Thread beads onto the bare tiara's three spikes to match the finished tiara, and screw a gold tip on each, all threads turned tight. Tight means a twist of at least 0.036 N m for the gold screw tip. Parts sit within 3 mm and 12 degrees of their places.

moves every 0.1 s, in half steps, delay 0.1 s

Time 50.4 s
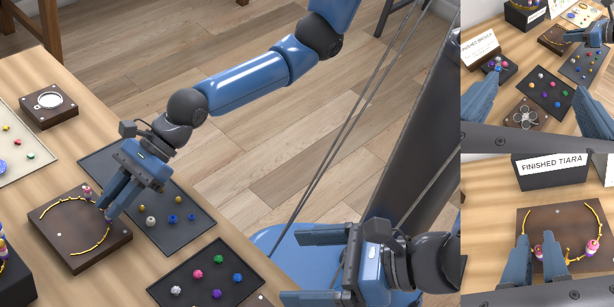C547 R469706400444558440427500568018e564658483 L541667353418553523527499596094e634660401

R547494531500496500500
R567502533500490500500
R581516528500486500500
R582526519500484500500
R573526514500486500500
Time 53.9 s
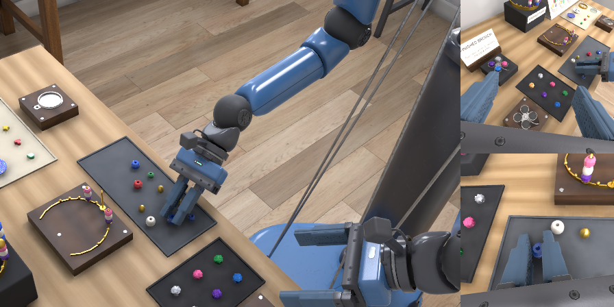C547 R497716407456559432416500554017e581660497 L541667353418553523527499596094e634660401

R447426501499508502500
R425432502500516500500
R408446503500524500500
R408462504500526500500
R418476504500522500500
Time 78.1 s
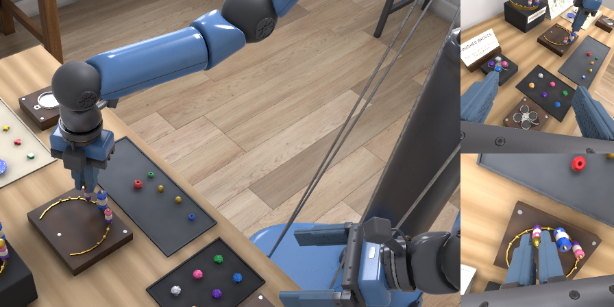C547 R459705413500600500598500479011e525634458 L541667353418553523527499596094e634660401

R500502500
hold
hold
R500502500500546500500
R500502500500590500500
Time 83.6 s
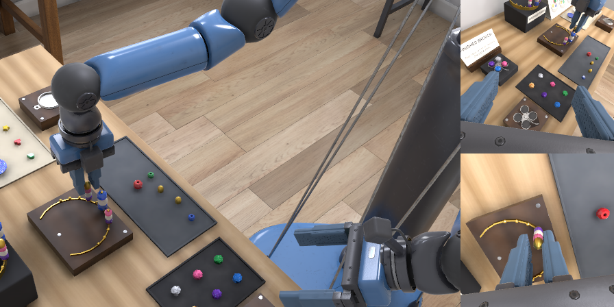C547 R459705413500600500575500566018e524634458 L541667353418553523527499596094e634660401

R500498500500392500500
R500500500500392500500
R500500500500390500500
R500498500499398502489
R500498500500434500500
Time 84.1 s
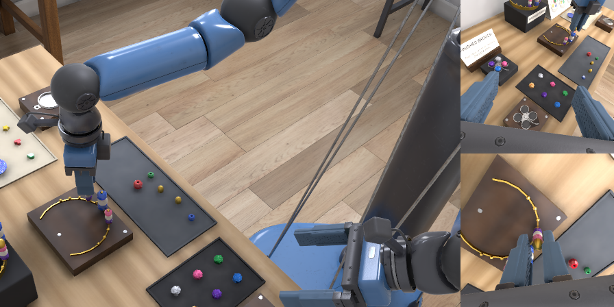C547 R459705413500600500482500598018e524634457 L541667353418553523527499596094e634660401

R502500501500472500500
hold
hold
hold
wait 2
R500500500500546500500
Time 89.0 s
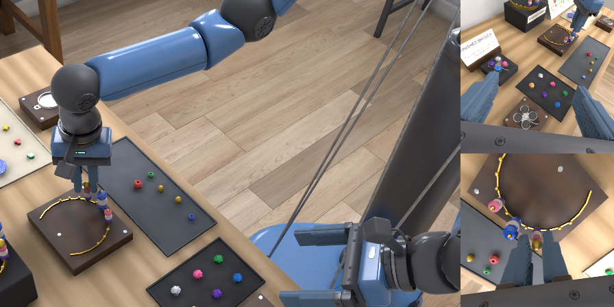C547 R459705413500600500402500480017e524634457 L541667353418553523527499596094e634660401

R500500500500392500500
R500500500500392500500
R500500500500390500500
R500498500500390500500
R500498500500392500500
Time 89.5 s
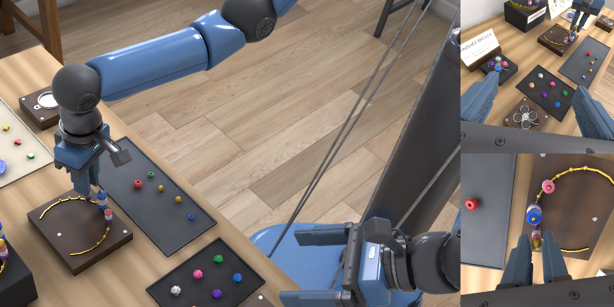C547 R459705413500600500468500405017e524634457 L541667353418553523527499596094e634660401

R501500503500392500500
R501500503501392498500
R500500500501392498500
R500500500500390500500
R500500500500390500500
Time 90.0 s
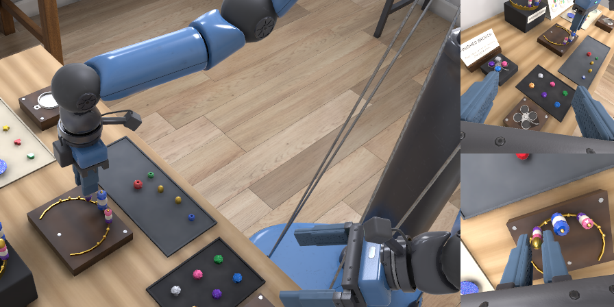C547 R459705413500600500566500425017e524634457 L541667353418553523527499596094e634660401

R500498500500392500500
R500498500500392500500
R500500500500392500500
R500500500500390500500
R500498500500390500500
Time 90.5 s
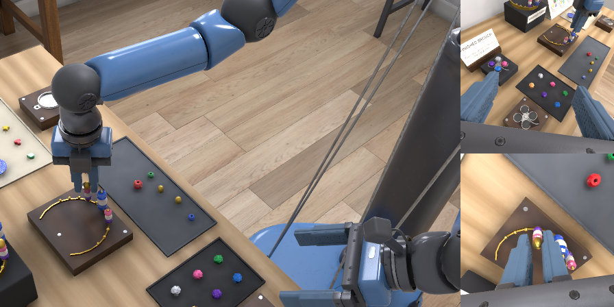C547 R459705413500600500598500519017e524634457 L541667353418553523527499596094e634660401

R500498500500390500500
R502500501500392500500
R502500501500392500500
R500500500500392500500
R500500500500392500500
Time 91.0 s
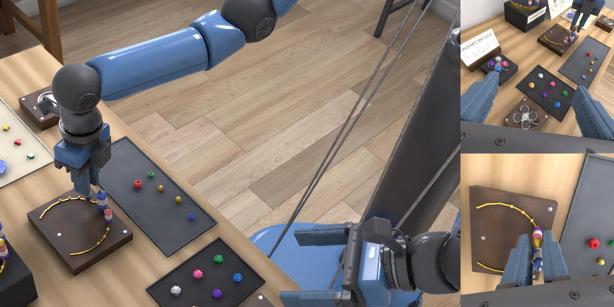C547 R459705413500600500533500595017e524634457 L541667353418553523527499596094e634660401

R500500500500398500490
R500498500500434500500
R500498500500472500500
hold
hold
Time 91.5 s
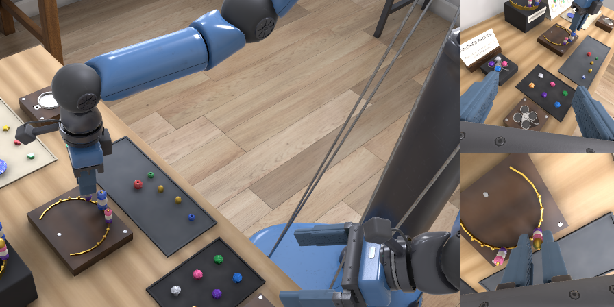C547 R459705413500600500462499592011e524634457 L541667353418553523527499596094e634660401

hold
hold
R500500500500546500492
R500500500500592500500
R500500500500608500500
R500500500500610500500
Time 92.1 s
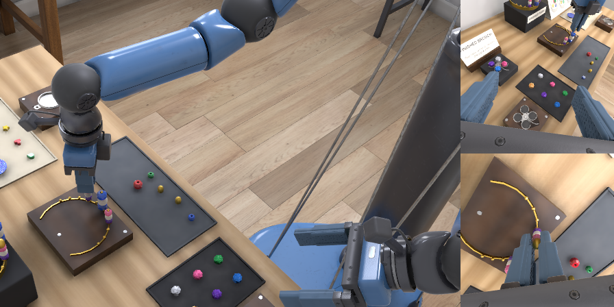C547 R459705413500600500506500600011e524634457 L541667353418553523527500596094e634660401

R501500498500608500500
R501500498500608500500
R501500498500608500500
R501500498499610502500
R501500498499610502500
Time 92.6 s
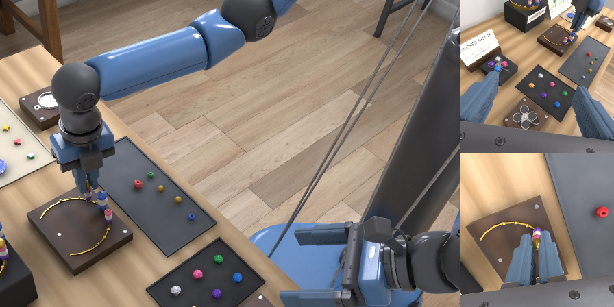C547 R459705414500600500589500545011e524634457 L541667353418553523527500596094e634660401

R499500497500608500500
R499500497498608499500
R499500497497610501500
R499500497500610500500
R499500497500608500500
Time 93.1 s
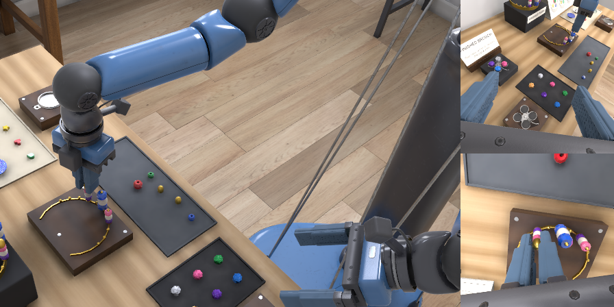C547 R459705414500600500584500445011e525634458 L541667353418553523527500596094e634660401

R499500497499608502500
R497500497499608502500
R497500497500608500500
R498500499500610500500
R498500499499610502500
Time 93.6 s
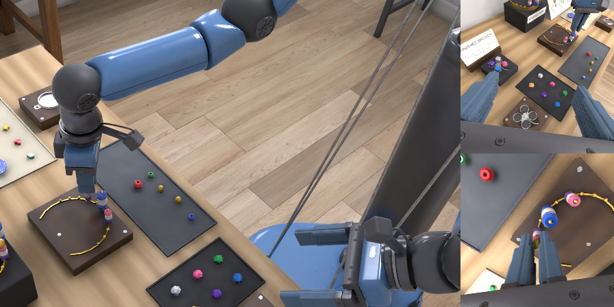C547 R459705413500600500495500400011e524634457 L541667353418553523527500596094e634660401

R498500499499610502500
R498500499500608500500
R498500499500608500500
R498500499500610500500
R498500499500610500500
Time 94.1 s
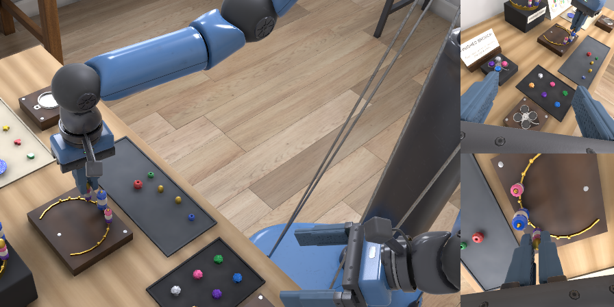C547 R459705413500600500411500454011e524634457 L541667353418553523527500596094e634660401

R500500500500608500500
R500500500499608502500
R500500500502610501500
R500500500500602500510
R500500500500566500507
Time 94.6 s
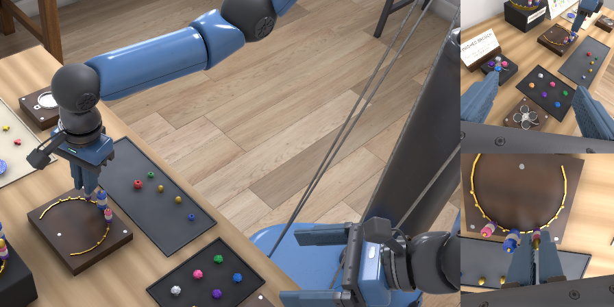C547 R459705413500600500415500553011e524634457 L541667353418553523527499596094e634660401

R502500501500526500500
R502500501500506500500
hold
R500500500
hold
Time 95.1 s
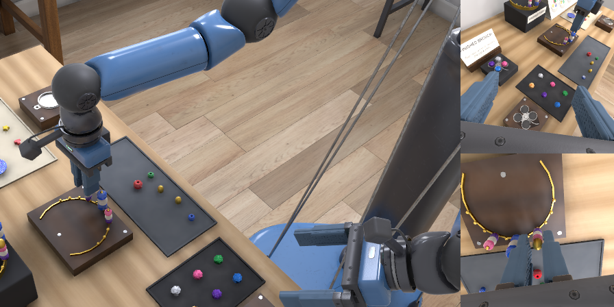C547 R459705413500600500428500570018e524634458 L541667353418553523527499596094e634660401

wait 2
R500500500500454500500
R500500500500408500500
R500498500500394500500
R500498500500392500500
R500498500500390500500
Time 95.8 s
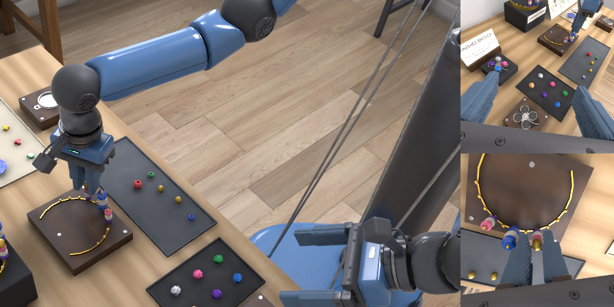C547 R459705413500600500402500522018e524634457 L541667353418553523527499596094e634660401

R500500500500390500500
R500500500500390500500
R500500500500392500500
R500498500500392500500
R502498501500390500500
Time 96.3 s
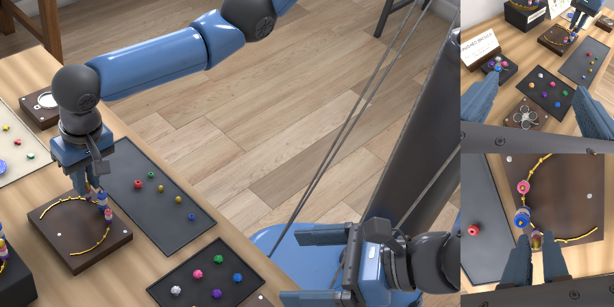C547 R459705413500600500432500427018e524634457 L541667353418553523527499596094e634660401

R502500501500390500500
R500500500500392500500
R500500500500392500500
R499500502500390500500
R501500503500390500500
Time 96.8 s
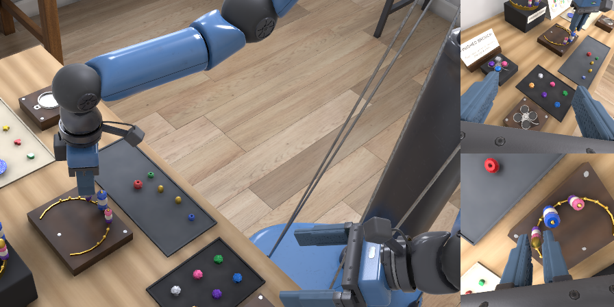C547 R459705413500600500529500404018e524634457 L541667353418553523527499596094e634660401

R502500501500392500500
R500500500500392500500
R500498500500392500500
R500498500500390500500
R500500500502390501500
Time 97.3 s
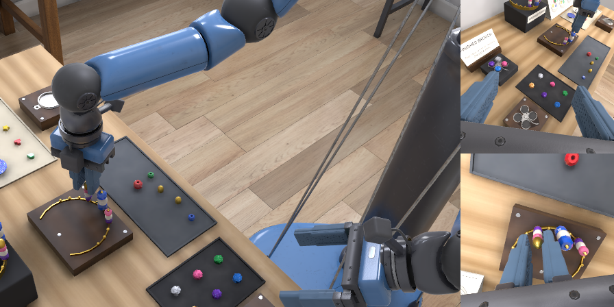C547 R459705413500600499597500477018e524634458 L541667353418553523527499596094e634660401

R500500500502392501500
R500498500500392500500
R500498500500390500500
R500500500500390500500
R502500501500392500500
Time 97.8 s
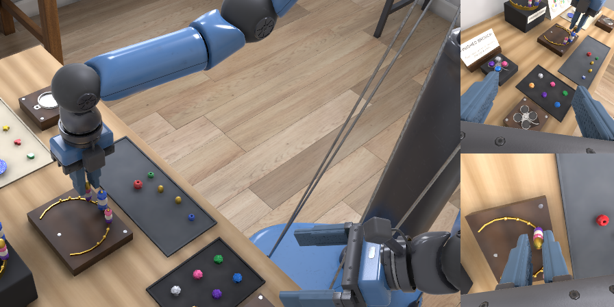C547 R459705413500600500568500573018e524634457 L541667353418553523527499596094e634660401

R500498500500392500500
R500500500500392500500
R500500500500398500489
R500500500500434500500
R500498500500474500500
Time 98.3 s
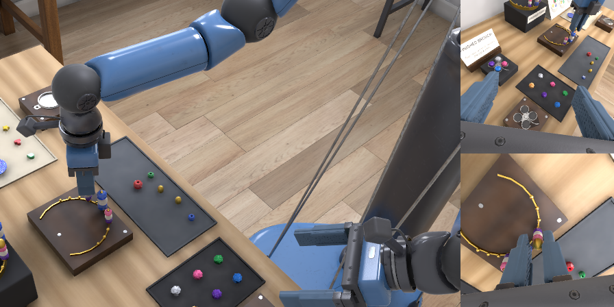C547 R459705413500600500473500596018e524634457 L541667353418553523527499596094e634660401

R500498500500492500500
hold
hold
hold
hold
R500500500500548500500
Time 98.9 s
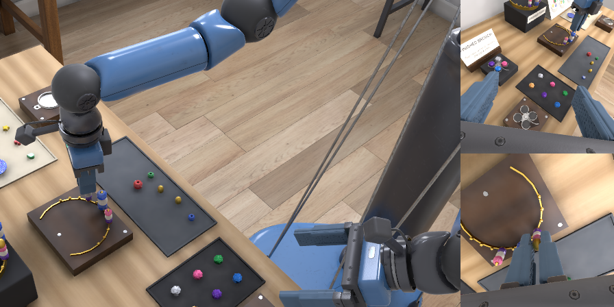C547 R459705413500600500462500592011e524634457 L541667353418553523527499596094e634660401

R500500500500594500500
R500500500500608500500
R500500500500608500500
R501500498500608500500
R501500498500608500500
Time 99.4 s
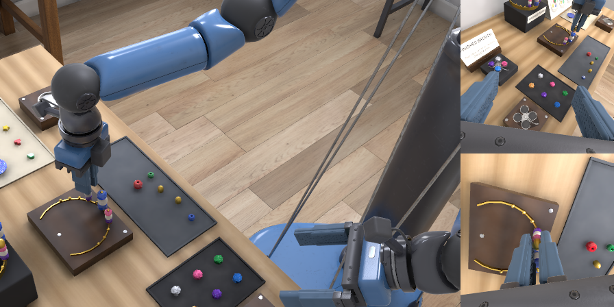C547 R459705413500600500546500589011e524634457 L541667353418553523527500596094e634660401

R501500498500610500500
R501500498500610500500
R501500498499608502500
R499500497499608502500
R499500497500610500500
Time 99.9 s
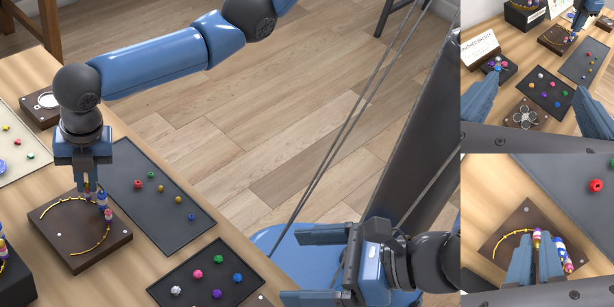C547 R459705414500600500600500505011e524634458 L541667353418553523527500596094e634660401

R499500497500610500500
R499500497500608500500
R499500497499608502500
R499500497499608502500
R499500497498610499500
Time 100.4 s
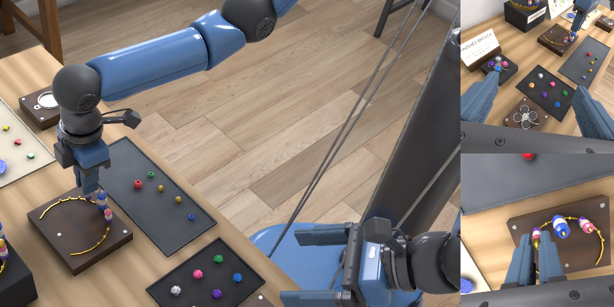C547 R459705413500600501554501416011e524634457 L541667353418553523527499596094e634660401

R498500499498610499500
R498500499500608500500
R498500499500608500500
R498500499499610502500
R498500499499610502500
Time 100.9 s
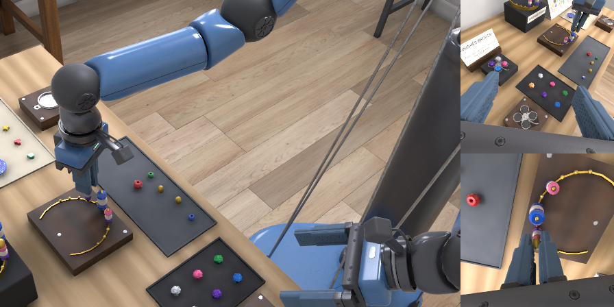C547 R459705413501600500455500411011e524634457 L541667353418553523527499596094e634660401

R501500498500608500500
R501500498500608500500
R500500500500610500500
R500500500500610500500
R500500500500610500500
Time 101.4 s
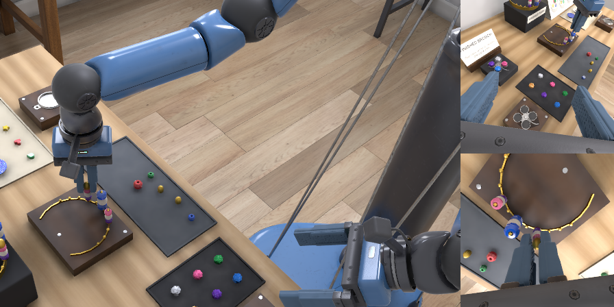C547 R459705413500600500400500495011e524634458 L541667353418553523527500596094e634660401

R500500500500608500500
R500500500500602500510
R500500500500566500506
R501500498500526500500
R500500500500506500500
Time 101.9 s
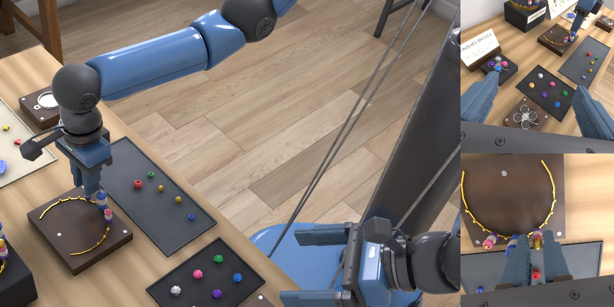C547 R459706413500600500428500569021e524634458 L541667353418553523527499596094e634660401

hold
hold
hold
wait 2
R500500500500454500500
R500498500500408500500
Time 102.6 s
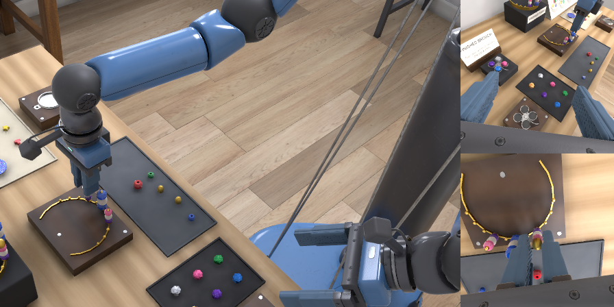C547 R459706413500600500425500566017e524634458 L541667353418553523527499596094e634660401

R500498500500392500500
R500498500500392500500
R500500500500392500500
R500500500500392500500
R500500500500390500500
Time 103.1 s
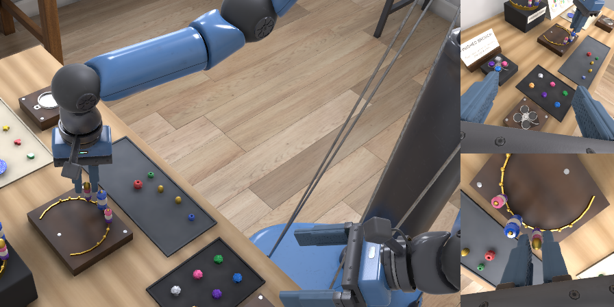C547 R459706413500600500404500471017e524634457 L541667353418553523527499596094e634660401

R500498500500390500500
R500498500500390500500
R502500501500392500500
R502500501500392500500
R500500500500392500500
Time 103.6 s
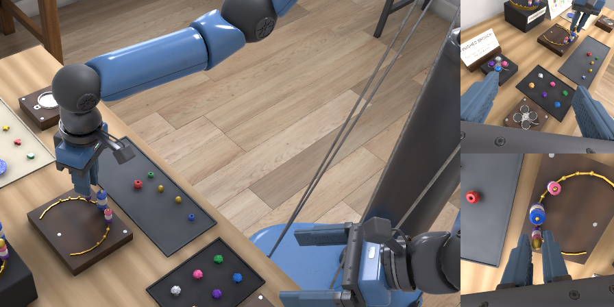C547 R459706413500600500478500403017e524634457 L541667353418553523527499596094e634660401

R500500500500390500500
R500498500500390500500
R500498500500392500500
R502500501500392500500
R502500501500392500500
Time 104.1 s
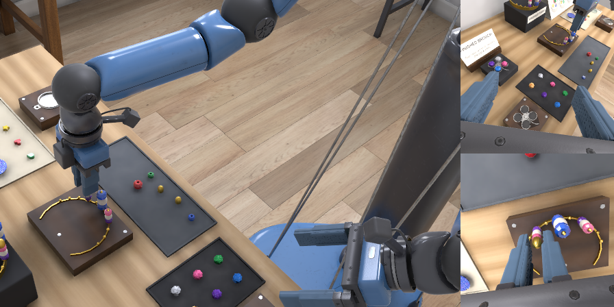C547 R459705413500600500573500432017e524634458 L541667353418553523527499596094e634660401

R500500500500390500500
R500500500500390500500
R500500500500392500500
R500498500500392500500
R500498500500390500500
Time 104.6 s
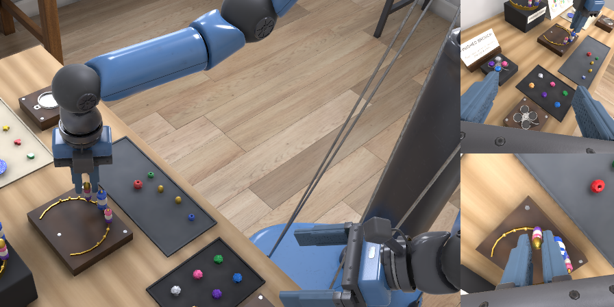C547 R459706413500600500596500529017e524634458 L541667353418553523527499596094e634660401

R500498500500390500500
R500500500500392500500
R500500500499392502500
R500498500499390502500
R500498500500390500500
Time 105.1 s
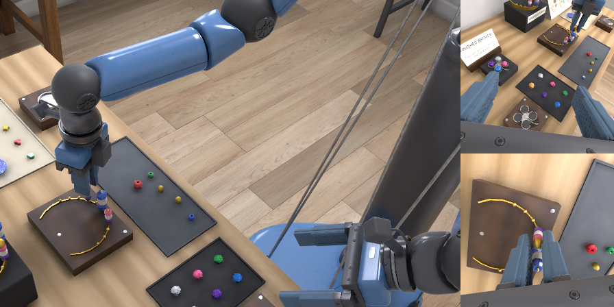C547 R459706413500600500523500597017e524634457 L541667353418553523527499596094e634660401

R502500501500398500490
R502500501500436500500
R500500500500474500500
hold
hold
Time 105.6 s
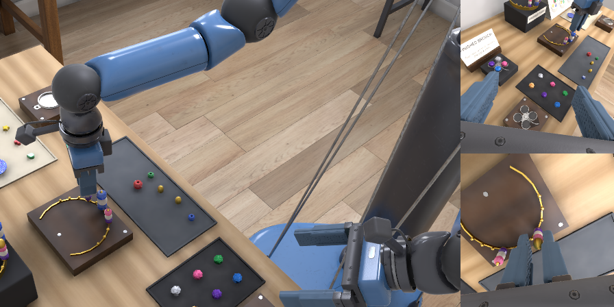C547 R459706413500600500462500593013e524634457 L541667353418553523527499596094e634660401

R500500500500500500500
hold
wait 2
R500500500500546500500
R500500500500592500500
R500500500500608500500
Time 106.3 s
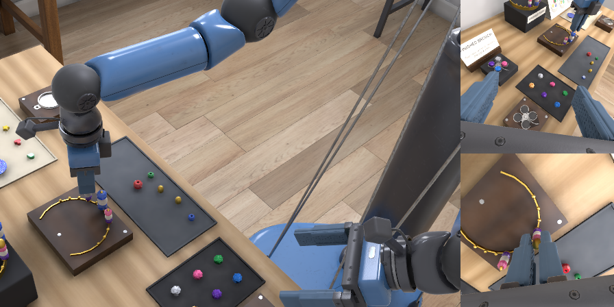C547 R459706413500600500486500599011e524634457 L541667353418553523527499596094e634660401

R500500500500608500500
R501500498500610500500
R501500498500610500500
R501500498500608500500
R501500498500608500500
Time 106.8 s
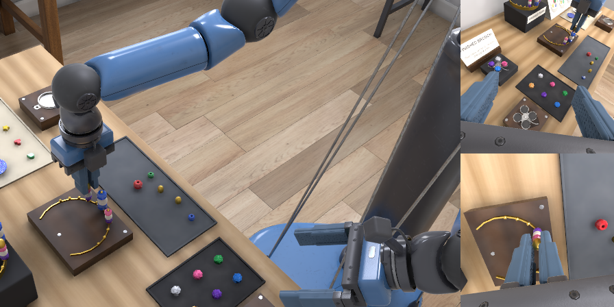C547 R459706413500600500578500562011e524634458 L541667353418553523527500596094e634660401

R501500498500608500500
R499500497500610500500
R499500497500610500500
R499500497500608500500
R499500497499608502500
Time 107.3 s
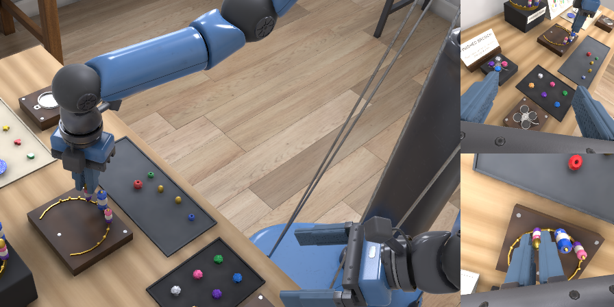C547 R459706414500600500593500464011e524634457 L541667353418553523527500596094e634660401

R499500497499610502500
R499500497500610500500
R499500497500608500500
R498500499499608502500
R498500499499608502500
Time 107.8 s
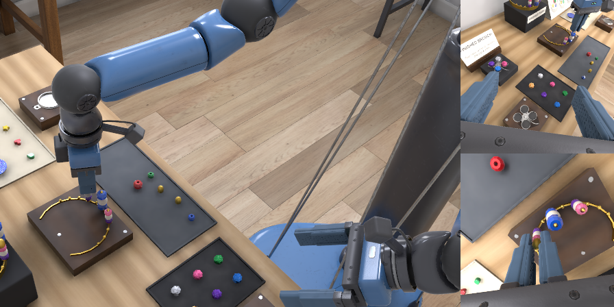C547 R459706413500600501516501401011e524634457 L541667353418553523527500596094e634660401

R498500499500610500500
R498500499500610500500
R498500499499608502500
R498500499499608502500
R501500498500608500500
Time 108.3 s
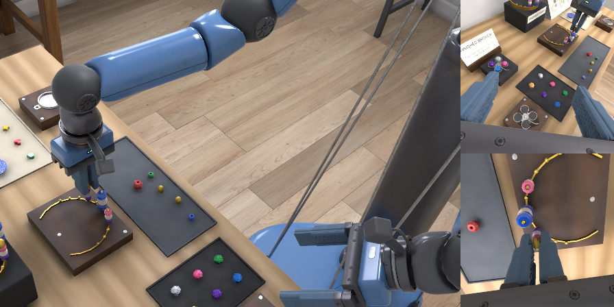C547 R459706413500600500422500437012e524634457 L541667353418553523527499596094e634660401

R501500498500610500500
R500500500499610502500
R500500500499610502500
R500500500500610500500
R500500500500602500510
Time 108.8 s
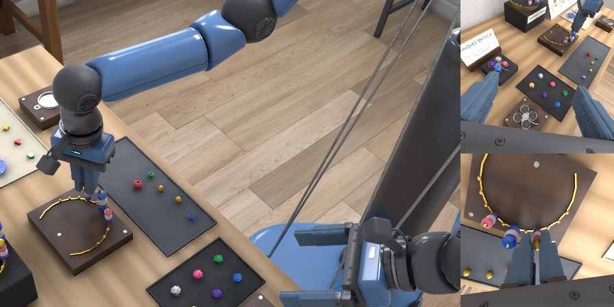C547 R459706413500600500407500536012e524634458 L541667353418553523527499596094e634660401

R500500500500566500506
R500500500500526500500
R500500500500506500500
hold
hold
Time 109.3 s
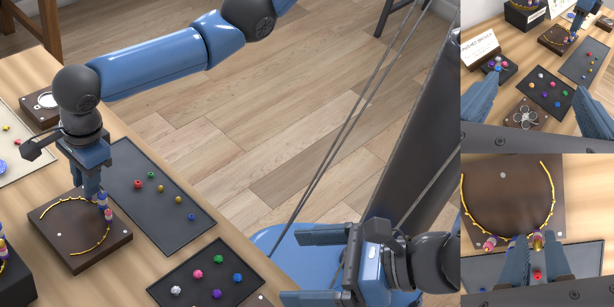C547 R459706413500600500428500570018e524634457 L541667353418553523527499596094e634660401

hold
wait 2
R502484501500484500500
R505470504500468500505
R530472512500462500500
R557482524500462500500
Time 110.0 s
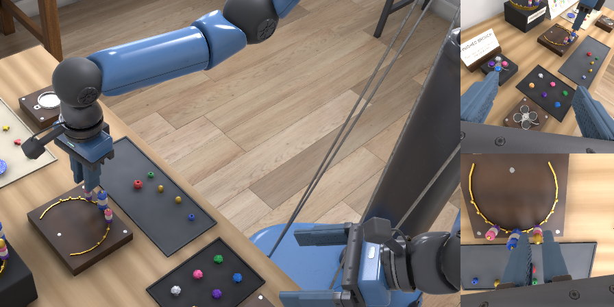C547 R460702414500600500418500558018e525635458 L541667353418553523527499596094e634660401

R578498533500462500500
R583516535501462498500
R580534532501462498500
R571546528500462500500
R559546524500462500500
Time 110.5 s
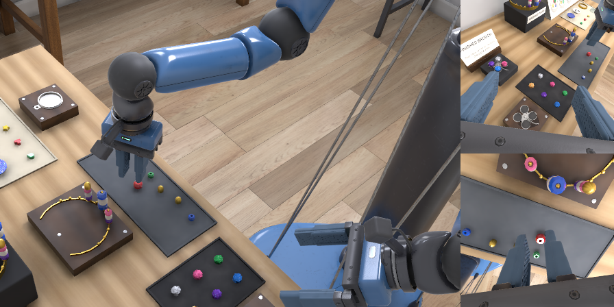C547 R480705422500600500403500524023e543650468 L541667353418553523527499596094e634660401

R549538519501462498500
R537528515501462498500
R526520511500462500500
R517512506500462500500
R508506503500456500500
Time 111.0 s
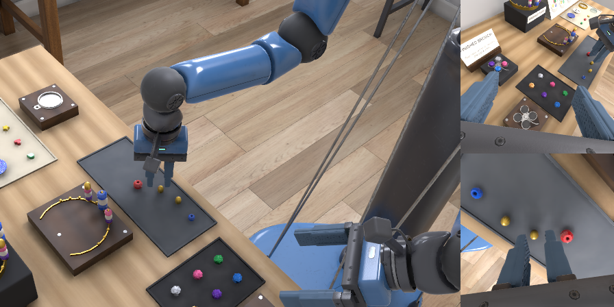C547 R491714427500600500401500487023e554655475 L541667353418553523527499596094e634660401

R502502501500434500500
R500500500500408500500
R500500500500396500500
R499500502500394500500
R499498502500394500500
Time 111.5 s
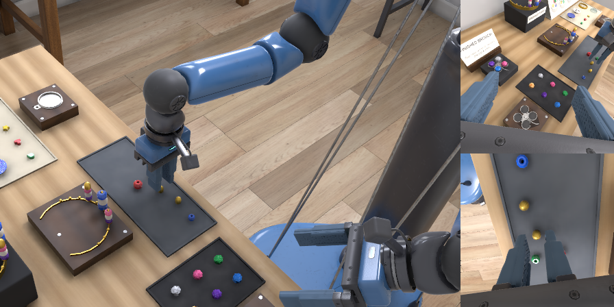C547 R492714427500600500438500421023e555655476 L541667353418553523527499596094e634660401

R500498500500394500500
R500500500500394500500
R500500500500394500500
R500498500500396500500
R500498500500402500500
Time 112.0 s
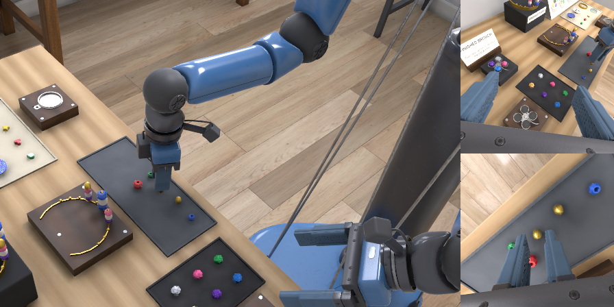C547 R492714427500600500534500406023e555655476 L541667353418553523527499596094e634660401

R500500500500434500500
R500500500502472501500
hold
R502500501500500500500
R502500501
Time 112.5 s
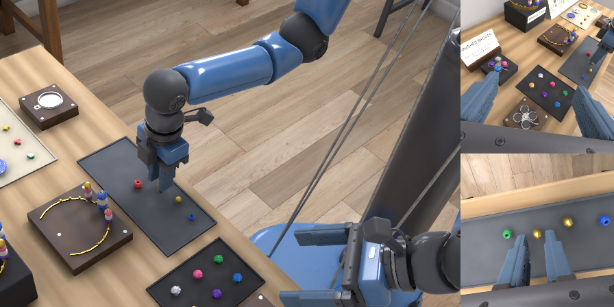C547 R491714427500600500569500427023e555655476 L541667353418553523527499596094e634660401

hold
R500500500
R500510500
R500520500
R500522500
R500520500
